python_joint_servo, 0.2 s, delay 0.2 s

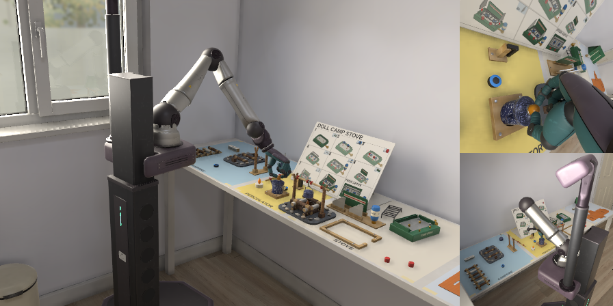R joints -7 54 -42 112 -30 -3 65, 442 -288 75, -19 -14 -97, 61 -79 0, 4, tips 16 33 107, 18 59 109, 6 45 63, -10 43 56, -22 42 51. Torso joints 712. Base. Camera -1004 -1307 746, 71 64 -31, 68 -73 4
arm.servo_j([-0.115, 0.943, -0.733, 1.960, -0.532, -0.051, 1.132])
arm.gripper.move(0.004)
arm.move_thumb(0.016, 0.033, 0.107)
arm.move_index(0.018, 0.059, 0.109)
arm.move_middle(0.006, 0.045, 0.063)
arm.move_ring(-0.010, 0.043, 0.056)
arm.move_little(-0.022, 0.042, 0.051)
torso.move(0.712)
base.move(0.000, 0.000, 0.000)

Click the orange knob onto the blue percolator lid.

arm.servo_j([-0.080, 0.888, -0.707, 1.950, -0.579, -0.038, 1.083])
arm.gripper.move(0.015)
arm.move_thumb(0.016, 0.024, 0.107)
arm.move_index(0.016, 0.069, 0.107)
arm.move_middle(0.006, 0.044, 0.068)
arm.move_ring(-0.010, 0.041, 0.060)
arm.move_little(-0.021, 0.040, 0.053)
